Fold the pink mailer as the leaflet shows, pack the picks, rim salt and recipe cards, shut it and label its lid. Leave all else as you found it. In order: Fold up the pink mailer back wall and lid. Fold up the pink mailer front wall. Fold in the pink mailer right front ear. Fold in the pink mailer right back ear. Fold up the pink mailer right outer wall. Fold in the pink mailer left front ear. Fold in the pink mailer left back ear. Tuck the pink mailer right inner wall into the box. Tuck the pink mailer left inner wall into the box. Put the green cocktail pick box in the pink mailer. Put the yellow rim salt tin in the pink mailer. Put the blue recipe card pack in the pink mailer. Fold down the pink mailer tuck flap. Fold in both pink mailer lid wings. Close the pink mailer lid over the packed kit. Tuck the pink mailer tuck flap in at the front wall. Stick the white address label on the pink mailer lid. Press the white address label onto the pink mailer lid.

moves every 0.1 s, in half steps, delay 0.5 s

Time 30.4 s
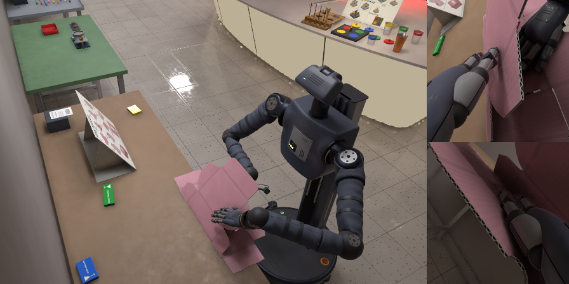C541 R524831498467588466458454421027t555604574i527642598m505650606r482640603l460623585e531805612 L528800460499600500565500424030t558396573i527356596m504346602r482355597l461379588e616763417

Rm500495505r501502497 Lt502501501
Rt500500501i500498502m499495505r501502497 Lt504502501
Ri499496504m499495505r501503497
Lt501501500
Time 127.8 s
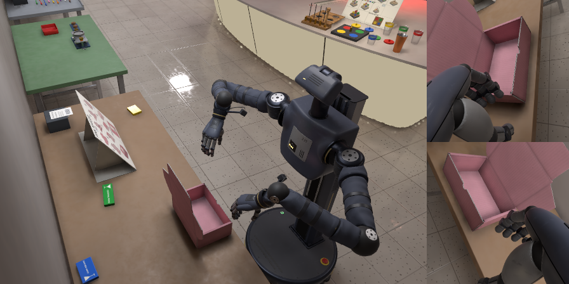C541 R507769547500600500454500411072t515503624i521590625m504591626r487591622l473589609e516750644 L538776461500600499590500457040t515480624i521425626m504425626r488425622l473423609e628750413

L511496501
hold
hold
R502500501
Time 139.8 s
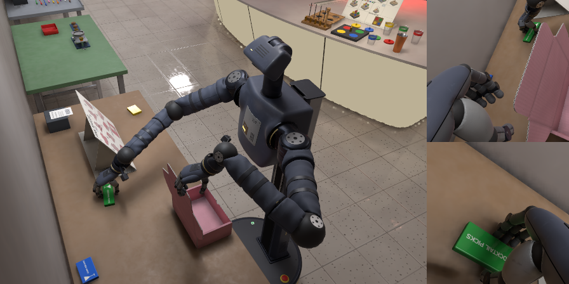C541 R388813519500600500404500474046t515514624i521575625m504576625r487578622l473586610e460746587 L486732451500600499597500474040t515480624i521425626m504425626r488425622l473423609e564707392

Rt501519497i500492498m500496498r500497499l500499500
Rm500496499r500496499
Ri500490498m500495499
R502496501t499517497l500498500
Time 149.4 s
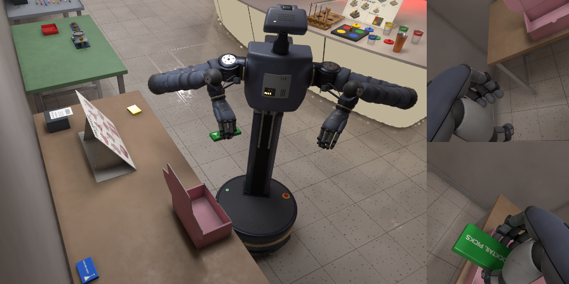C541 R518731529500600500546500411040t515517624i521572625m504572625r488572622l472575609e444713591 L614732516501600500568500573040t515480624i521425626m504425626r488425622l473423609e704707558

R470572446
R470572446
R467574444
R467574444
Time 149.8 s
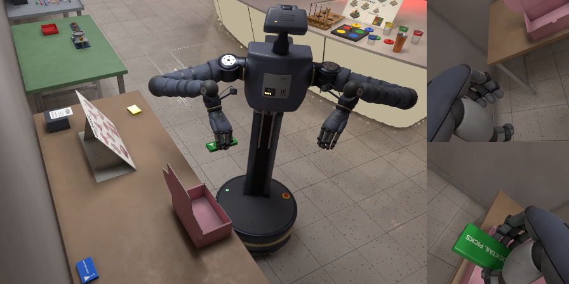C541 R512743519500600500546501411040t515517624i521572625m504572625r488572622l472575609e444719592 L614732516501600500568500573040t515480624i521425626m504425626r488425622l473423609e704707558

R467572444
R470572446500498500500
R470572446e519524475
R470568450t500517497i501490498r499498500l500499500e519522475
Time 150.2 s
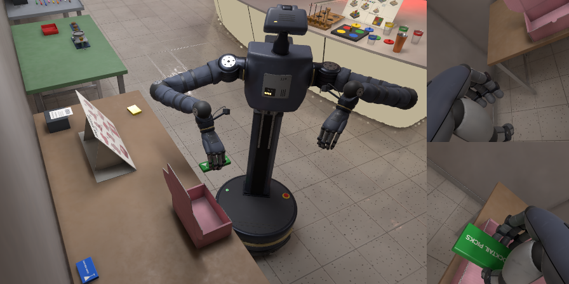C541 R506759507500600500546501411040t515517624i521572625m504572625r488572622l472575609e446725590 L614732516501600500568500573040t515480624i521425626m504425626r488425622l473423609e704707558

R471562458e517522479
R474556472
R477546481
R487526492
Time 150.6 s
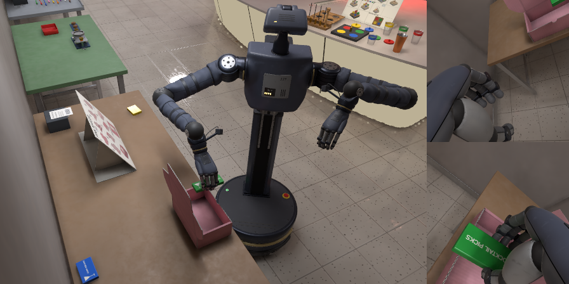C541 R499775495500600501547501412040t515517624i521572626m504572625r488572622l472575609e450731585 L614732516501600500568500573040t515480624i521425626m504425626r488425622l473423609e704707558

hold
hold
R500498500
R500502500
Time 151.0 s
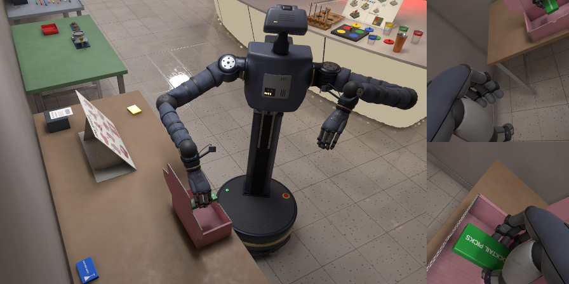C541 R493788487500600501547501412040t515517624i522572626m504572625r487573622l472574609e453735581 L614732516501600500568500573040t515480624i521425626m504425626r488425622l473423609e704707558

R500522498
R500542500
R500552500
R500552500
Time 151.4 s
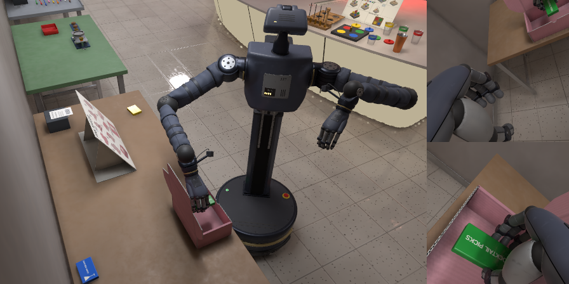C541 R492790486500600500547500412040t515517624i522572626m504572625r487573622l472574609e454736581 L614732516501600500568500573040t515480624i521425626m504425626r488425622l473423609e704707558

R500554500
R500552500498500500500
R500544500
R498532502
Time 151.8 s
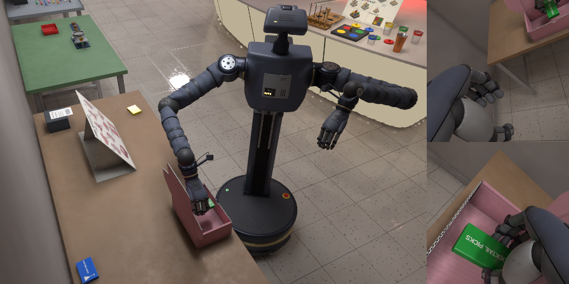C541 R492798486500600501547500412040t515517624i522572626m504572625r487573622l472574609e455739581 L614732516501600500568500573040t515480624i521425626m504425626r488425622l473423609e704707558

R500522500
R502516500t500513498i499493498m500497499l500499500
R500510500t500504500i500498500m500499500r500499500
Rt500499500i500501500m500501500r500501500l500501500
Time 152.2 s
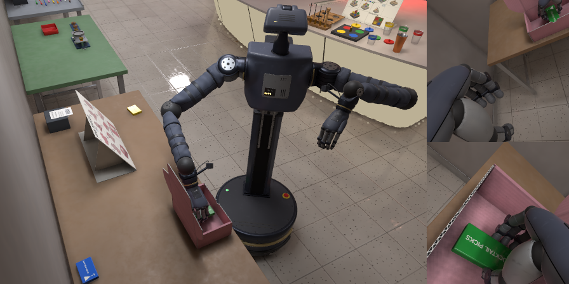C541 R492809486500600500547500412040t515517624i522572626m504572625r487573622l472574609e458743581 L614732516501600500568500573040t515480624i521425626m504425626r488425622l473423609e704707558

Rt500498500i501502500m500502500r500503500l500503500
Rt500497500i500503500m500504500r500504500l500505500
Rt500496500i500504500m500504500r500505500l500505500
Rt500490500i500513500m500512500r500513500l500514500
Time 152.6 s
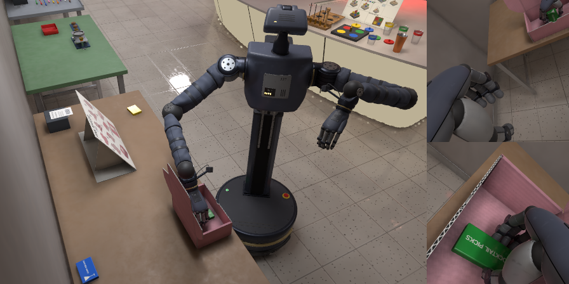C541 R492813486500600500547500412041t515517624i521572625m504573625r486572622l472573609e459745581 L614732516501600500568500573040t515480624i521425626m504425626r488425622l473423609e704707558

Rt500492500i500513500m500512500r501512500l501510500
Ri499509500m500509500l501506500
Rr501503499l500502499
R500496500
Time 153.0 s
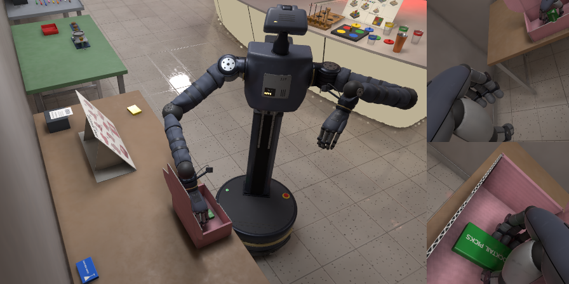C541 R492813486500600500547500412048t515513624i522575626m504576625r486577622l472578609e459745581 L614732516501600500568500573040t515480624i521425626m504425626r488425622l473423609e704707558

R500482500
R500462500
R500438500e484470500
R502420500e480462501
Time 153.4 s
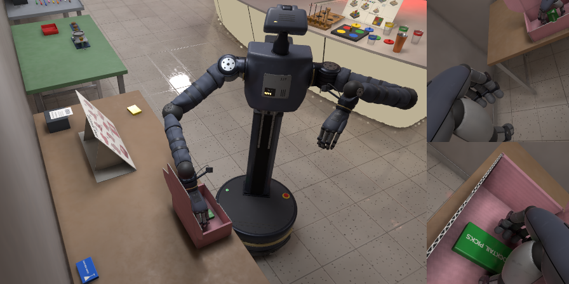C541 R492813486500600500547500412067t515506624i521588626m504588625r487588622l473589609e459745581 L614732516501600500568500573040t515480624i521425626m504425626r488425622l473423609e704707558

R500412500
R502410502
R505408507
R511410517
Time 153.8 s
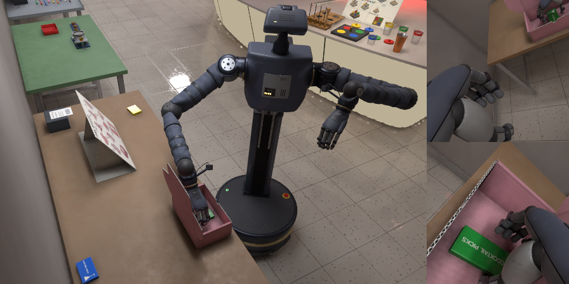C541 R492805486500600500547500412068t515505624i521588626m504588625r488588621l473586610e457742581 L614732516501600500568500573040t515480624i521425626m504425626r488425622l473423609e704707558

R523416535
R532422552
R537426561
R540428563
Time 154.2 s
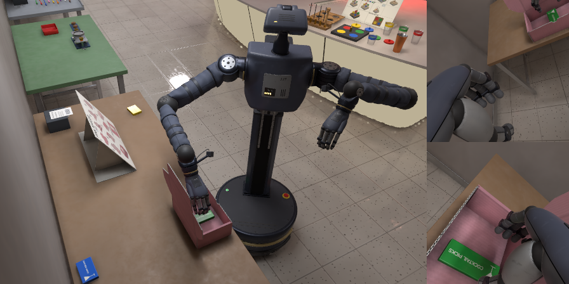C541 R492786487500600499547500412068t515505624i521588626m504588625r488589621l473586610e453734582 L614732516501600500568500573040t515480624i521425626m504425626r488425622l473423609e704707558

R539428561
R539428561
R539426561502502500500e488466514
R539426561
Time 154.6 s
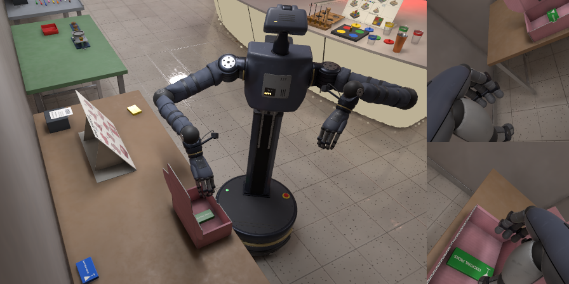C541 R498768497500600499547500412068t515505624i521588626m504588625r488589621l473586610e448728587 L614732516501600500568500573040t515480624i521425626m504425626r488425622l473423609e704707558

R539428561
R539428561
R539426561
R537432557
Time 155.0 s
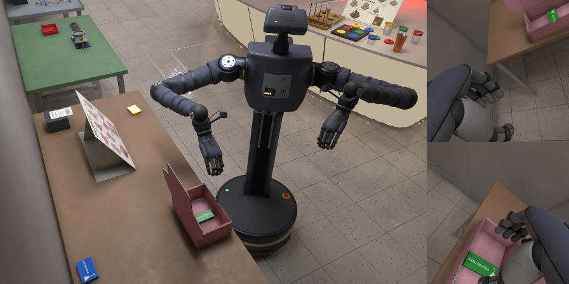C541 R507753510499600499546500411068t515505624i521588626m504588625r488589621l473586610e445721591 L614732516501600500568500573040t515480624i521425626m504425626r488425622l473423609e704707558

R523458535
hold
hold
hold
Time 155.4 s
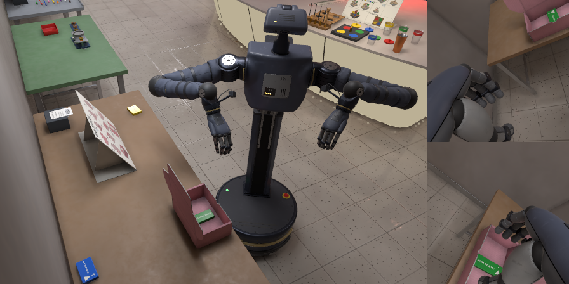C541 R515737523499600499546500411068t515505624i521588626m504588625r488589621l473586610e444716592 L614732516501600500568500573040t515480624i521425626m504425626r488425622l473423609e704707558

R500500500
hold
R502498502
hold
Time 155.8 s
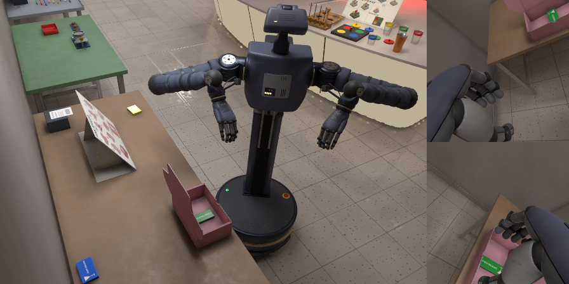C541 R518731528499600500546500411068t515505624i521588626m504588625r488589621l473586610e444714590 L614732516501600500568500573040t515480624i521425626m504425626r488425622l473423609e704707558

hold
hold
B500500498
B500500492
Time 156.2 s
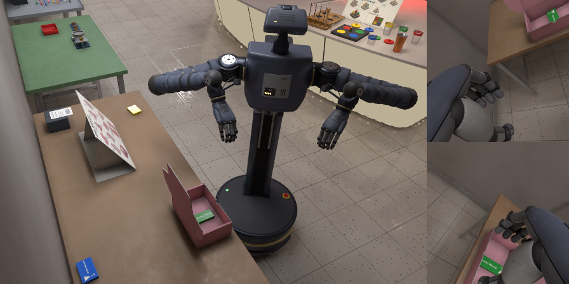C541 R518731528500600500546500411068t515505624i521588626m504588625r488589621l473586610e444714590 L614732516501600500568500573040t515480624i521425626m504425626r488425622l473423609e704707558

B500500483
B500500474
B500500466
L496500501 B500500458
R498498502 B500500451
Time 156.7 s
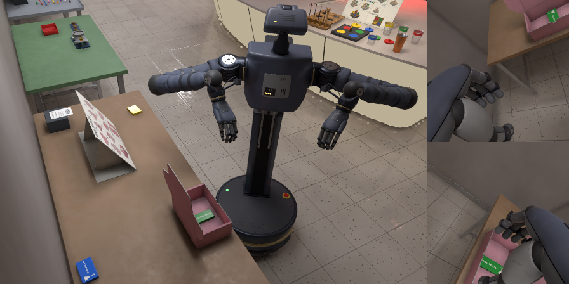C541 R518731528500600500546500411068t515505624i521588626m504588625r488589621l473586610e444714591 L614732516501600500568500573040t515480624i521425626m504425626r488425622l473423609e703707557

B500500444
B500500438
B500500432
L498498501 B500500428
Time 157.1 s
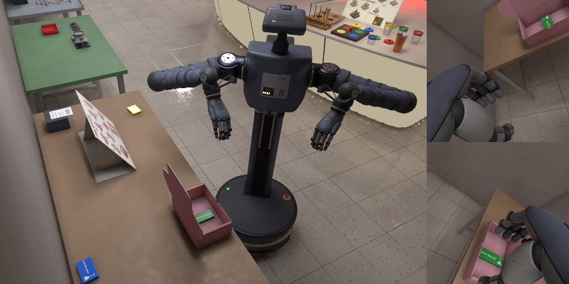C541 R510731534500600500538500408068t515505624i521588626m504588625r488589621l473586610e441714605 L604732513500600500574500567040t515480624i521425626m504425626r488425622l473423609e696707545

R498500501500502500500 B500500424
B500500421
L500500500 B500500419
R501500502 B500500417
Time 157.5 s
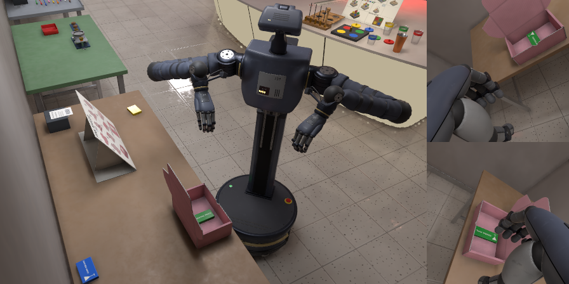C541 R495731548500600500522500402068t515505624i521588626m504588625r488589621l473586610e440714630 L584732511500600500585500553040t515480624i521425626m504425626r488425622l473423609e679707525

B500500417
B500500418
B500500420
B500500422
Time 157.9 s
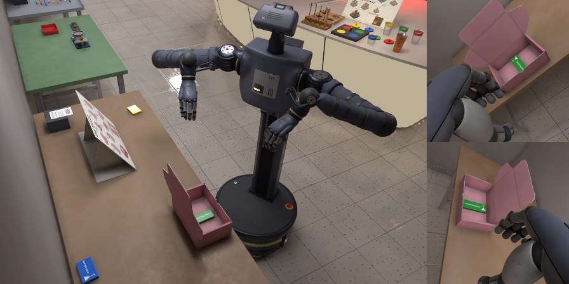C541 R480731566500600500501500400068t515505624i521588626m504588625r488589621l473586610e442714655 L561732512500600500594500535040t515480624i521425626m504425626r488425622l473423609e659707510

B500500425
B500500429
B500500435
B500500441
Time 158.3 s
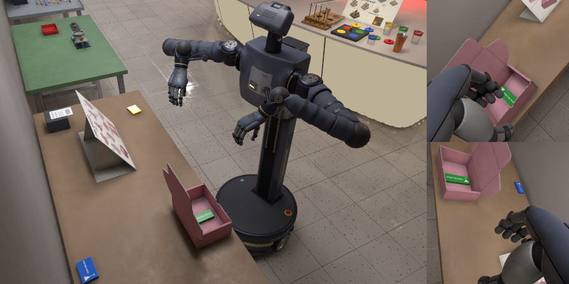C541 R467731596500600500473500404068t515505624i521588626m504588625r488589621l473586610e457714696 L530732522500600499600500508040t515480624i521425626m504425626r488425622l473423609e620707491

B500500448
B500500455
R501500498 L503500499 B500500462
B500500470
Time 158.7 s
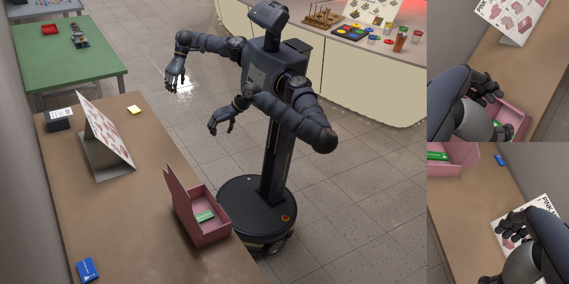C541 R463731622500600500453500412068t515505624i521588626m504588625r488589621l473586610e475714720 L508732536500600499599500486040t515480624i521425626m504425626r488425622l473423609e590707486

R501500498 B500500479
L501500498 B500500488
R501500496500498500500
hold
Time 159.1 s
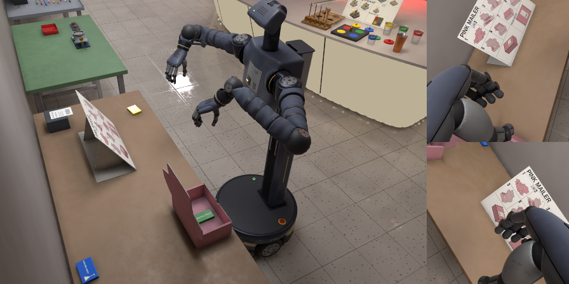C541 R464731640500600500440500420068t515505624i521588626m504588625r488589621l473586610e489714734 L495732548500600499596500471040t515480624i521425626m504425626r488425622l473423609e570707486

hold
hold
L502500500
hold
